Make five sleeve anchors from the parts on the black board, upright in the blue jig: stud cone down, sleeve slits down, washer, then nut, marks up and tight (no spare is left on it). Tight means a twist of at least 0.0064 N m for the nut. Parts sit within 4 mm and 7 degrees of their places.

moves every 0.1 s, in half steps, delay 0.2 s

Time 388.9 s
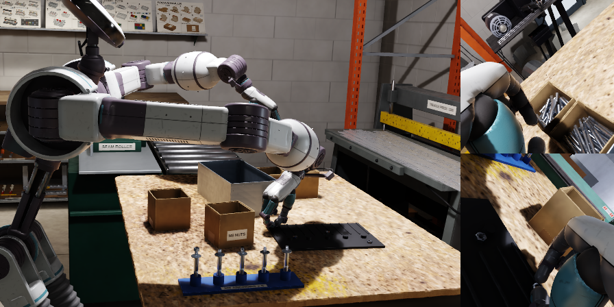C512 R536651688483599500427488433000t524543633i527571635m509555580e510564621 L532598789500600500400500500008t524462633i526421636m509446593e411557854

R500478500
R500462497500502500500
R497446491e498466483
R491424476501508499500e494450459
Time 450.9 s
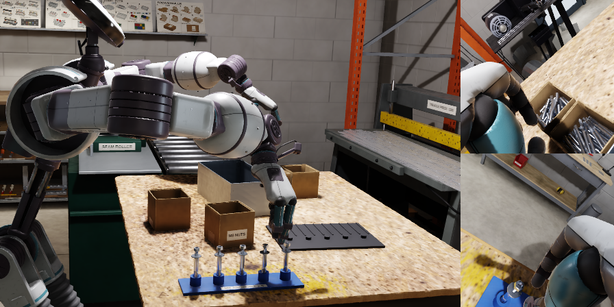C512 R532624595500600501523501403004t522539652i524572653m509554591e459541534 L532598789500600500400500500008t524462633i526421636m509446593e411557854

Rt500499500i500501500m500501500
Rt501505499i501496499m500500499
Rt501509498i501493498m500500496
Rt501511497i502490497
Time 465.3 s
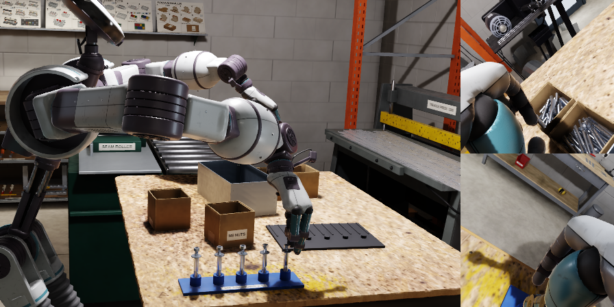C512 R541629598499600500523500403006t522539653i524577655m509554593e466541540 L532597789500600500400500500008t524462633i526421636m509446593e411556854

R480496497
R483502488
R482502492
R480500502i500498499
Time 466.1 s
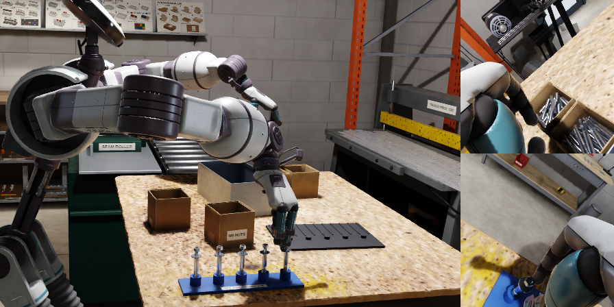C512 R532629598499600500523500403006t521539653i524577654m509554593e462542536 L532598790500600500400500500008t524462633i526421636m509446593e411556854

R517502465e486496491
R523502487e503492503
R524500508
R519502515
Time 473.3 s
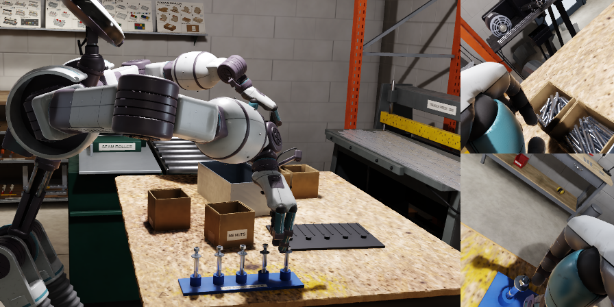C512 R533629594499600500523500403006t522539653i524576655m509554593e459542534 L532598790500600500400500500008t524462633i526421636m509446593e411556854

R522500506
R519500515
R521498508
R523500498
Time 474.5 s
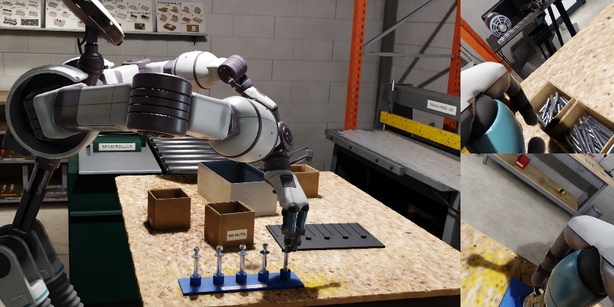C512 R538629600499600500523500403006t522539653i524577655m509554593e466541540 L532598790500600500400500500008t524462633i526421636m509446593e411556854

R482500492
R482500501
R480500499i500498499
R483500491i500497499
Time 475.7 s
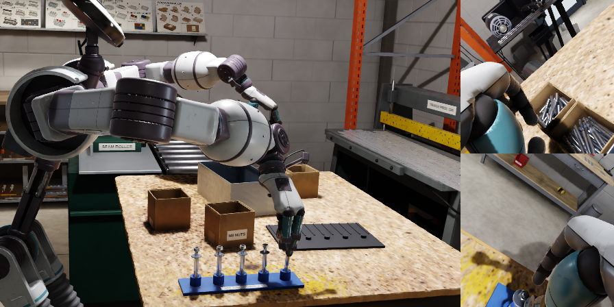C512 R537629593499600500523500403008t520538653i524577655m509554593e461543535 L532597789501600500400501500008t524462633i526421636m509446593e411556854

R521500499t502502500
R515504508
R505500526t501503499
R492500541
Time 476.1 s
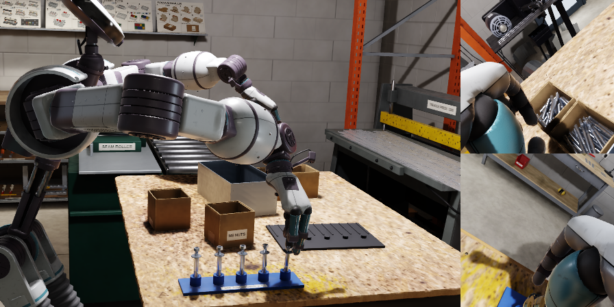C512 R541629594499600500523500403007t522538653i524577655m509554593e464541538 L532598789500600500400500500008t524462633i526421636m509446593e411556854

R481500532t499500500
R476500512t500499500
R477500496
R482500490
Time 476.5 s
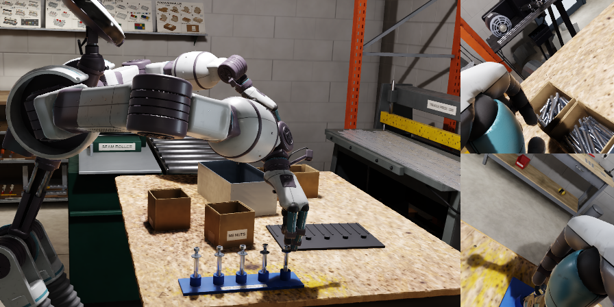C512 R538629600499600500523500403006t521539653i524577655m509554593e466542539 L532598790500600500400500500008t524462633i526421636m509446593e411556854

R483502494e489496491
R482502501i500498500e492492494
R480498499
R483498494i500497500
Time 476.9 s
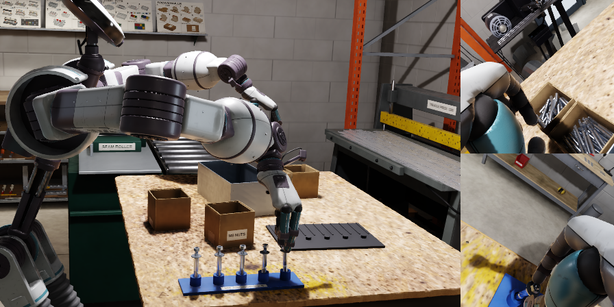C512 R535629598499600500523500403008t522539653i523580655m509554593e464542538 L532598789500600500400500500008t524462633i526421636m509446593e411556854

R489500494i500497499
R496502496
Ri500501500
hold
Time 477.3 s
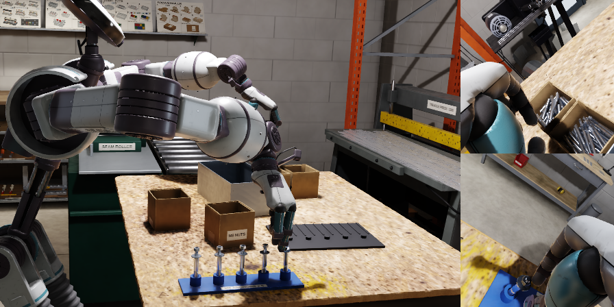C512 R532629597499600500523500403006t522539653i524576654m509554593e462541536 L532597789500600500400500500008t524462633i526421636m509446593e411556854

R501500499
R503500480
R508500462
R515500467
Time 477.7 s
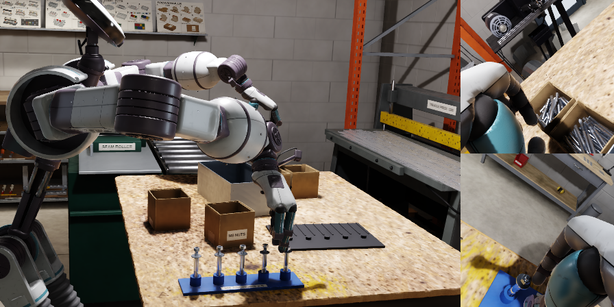C512 R532629596499600500523500403007t522539653i524577655m509554593e461542535 L532598790500600500400500500008t524462633i526421636m509446593e411556854

R522500485
R524500505
R522500515
R521500511
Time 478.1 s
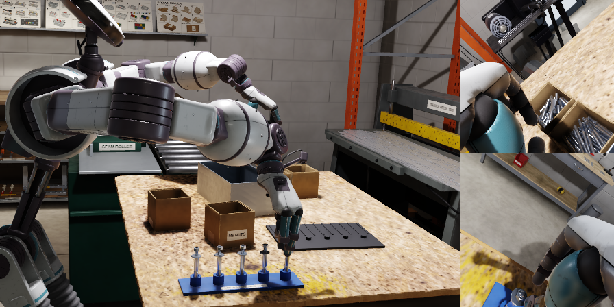C512 R536629592499600500523501403007t521539653i524577655m509554593e460543535 L532597789500600500400500500008t524462633i526421636m509446593e411556854

R521500499e508496506
R521500499t501502500e511494509
R517500509e514492512
R505500526e519492518
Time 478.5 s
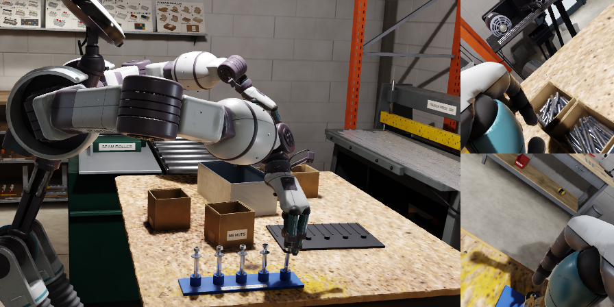C512 R541629593499600500523500403008t521537653i524577655m509554593e463542537 L532598790500600500400500500008t524462633i526421636m509446593e411557855

R490500539
R478504532
R477498513
R479498495
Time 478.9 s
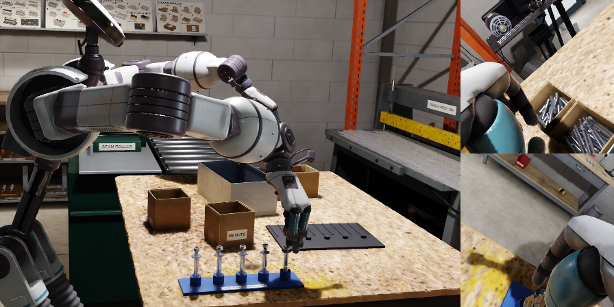C512 R539629599499600500523500403007t522539653i524577655m509554593e467541540 L532598790500600500400500500008t524462633i526421636m509446593e411557854

R483500488
R483502494i500498499
R483500502
R480500499
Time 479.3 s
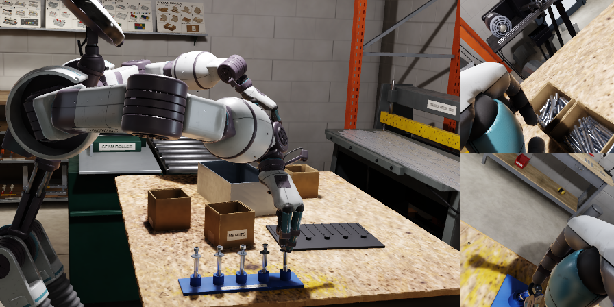C512 R536629598499600500523500403007t522539653i523579655m509554593e464542538 L532597789500600500400500500008t524462633i526421636m509446593e411557854

R482498490i500497500
R492500471i500497500
R506500459i500499500e475498482
R517502468
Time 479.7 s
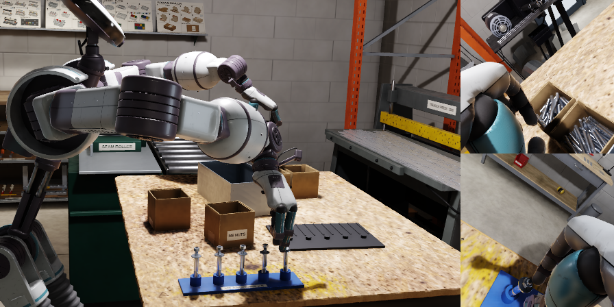C512 R532629597499600500523500403007t522539653i523577655m509554593e462542536 L532598790500600500400500500008t524462633i526421636m509446593e411557854

R523500487i500501500
R521504505
R521498513
R520498509t501500500
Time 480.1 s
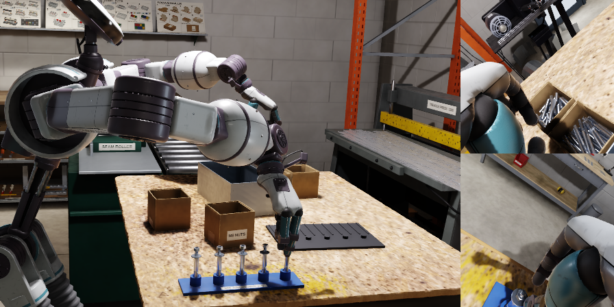C512 R536629591499600500523501403006t521539653i524577655m509554593e459542534 L532598789500600500400500500008t524462633i526421636m509446593e411556854

R521500499
R521500499
R518502508t502503500
R506502527t501503500
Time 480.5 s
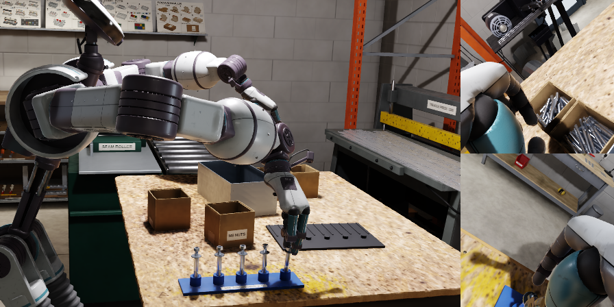C512 R540629593499600500523500403009t521536654i524577655m509554593e462542537 L532598790500600500400500500008t524462633i526421636m509446593e411556854

R492500541t500501500e521494516
R481498532e511490512 Le501508501
R474500513
R480492497
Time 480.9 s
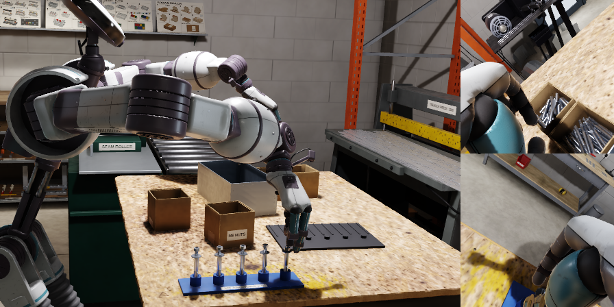C512 R539630599499600500523500403006t522539653i524577655m509554593e467542540 L532599790500600500400500500008t524462633i526421636m509446593e411558854

R479508487
R483502491
R482502501
R482500501i500498500
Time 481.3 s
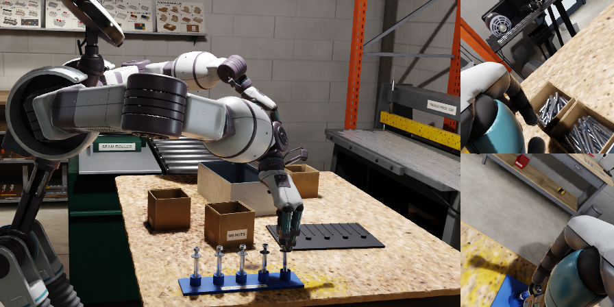C512 R535629598499600500523500403007t522539653i524579655m509554593e464541538 L532597789500600500400500500008t524462633i526421636m509446593e411557854

R483500491
R492498471i500497500
R506500459i500499500
R517502468e486500488
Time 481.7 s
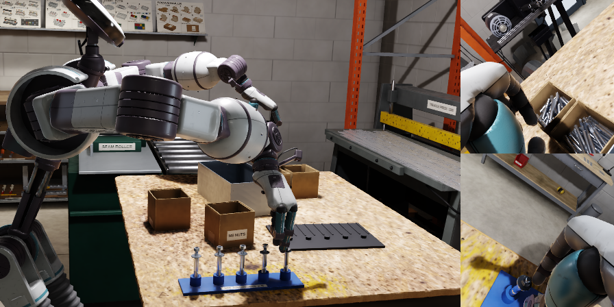C512 R532629597499600500523500403007t522539653i524577655m509554593e462542536 L532598790500600500400500500008t524462633i526421636m509446593e411557854

R522502488i500501500e501494501 Le500498500
R522500506e514492512
R522492515e517488515
R518508508
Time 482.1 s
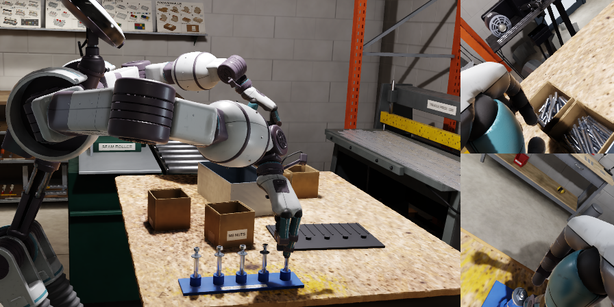C512 R537628592499600500523501403007t521539653i524577655m509554593e460541535 L532597789501600500400501500008t524462633i526421636m509446593e411556854

R523502498
R523498498
R515502508
R503500527
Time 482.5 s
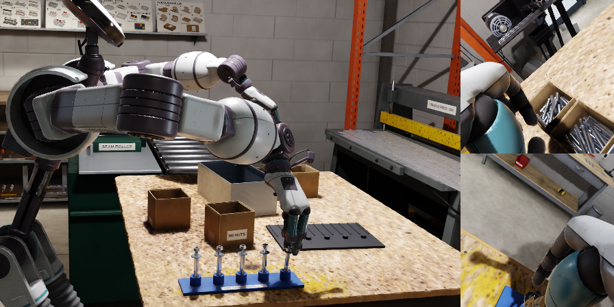C512 R541629593499600500523500403008t521537654i524577655m509554593e463541537 L532597790500600500400500500008t524462633i526421636m509446593e411557854

R492498541
R481498532
R477500513
R477500496
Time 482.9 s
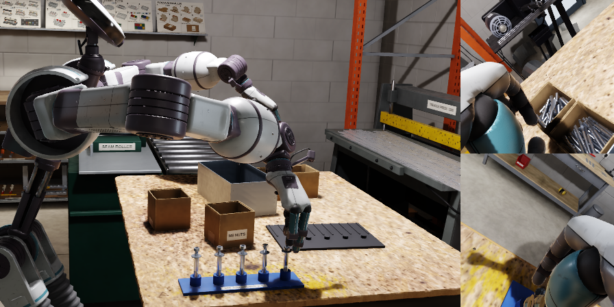C512 R540629599499600500523500403007t521539653i524577655m509554593e467542540 L532598790500600500400500500008t524462633i526421636m509446593e411557854

R483502488e486498488
R482502492e486498488
R480500502e492496494
R482498501i500498499
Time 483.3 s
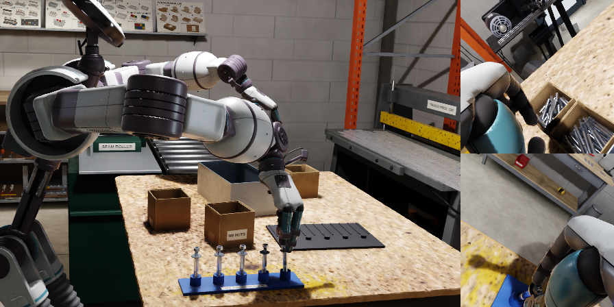C512 R536629598499600500523500403008t521539653i524579655m509554593e465542538 L532598789500600500400500500008t524462633i526421636m509446593e411557854

R483500494i500497499
R490500493
R496500496
Ri500501500
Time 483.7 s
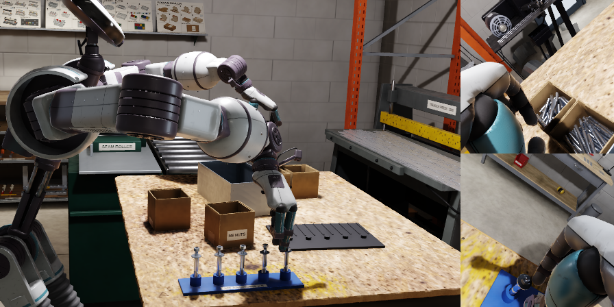C512 R532629598499600500523500403006t521539653i524577655m509554593e462541536 L532598790500600500400500500008t524462633i526421636m509446593e411557855

Ri500501500
R503500497
R503500480
R508500465
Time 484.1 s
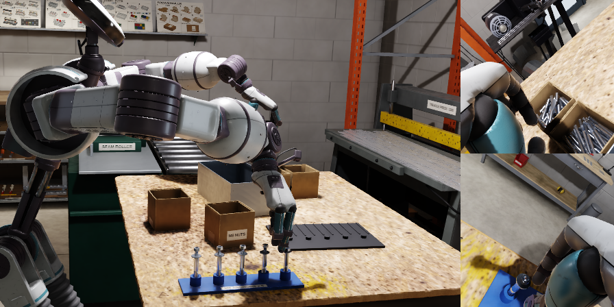C512 R532629597499600500523500403007t521539653i524577655m509554593e462542536 L532598789500600500400500500008t524462633i526421636m509446593e411557854

R515500469
R522500485
R521500505
R521500513
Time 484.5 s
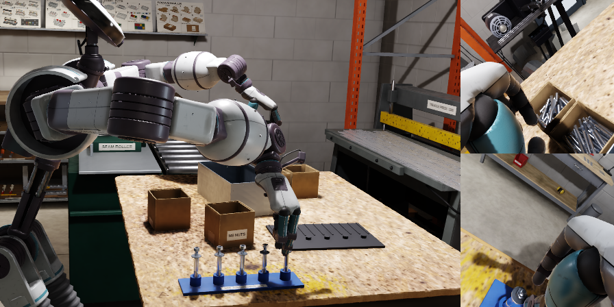C512 R535629592499600500523501403007t521539653i524577655m509554593e459543534 L532597789500600500400500500008t524462633i526421636m509446593e411557854

R521500511e515490513
R523500501
R521498499
R515504508
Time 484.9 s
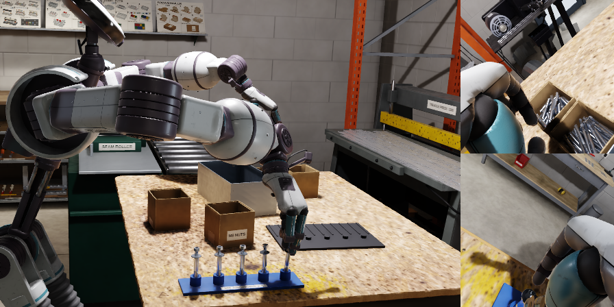C512 R540629594499600500523500403008t521538654i524577655m509554593e463541537 L532597790501600500400501500008t524462633i526421636m509446593e411556854

R506500524
R492500538
R479500530
R476500512
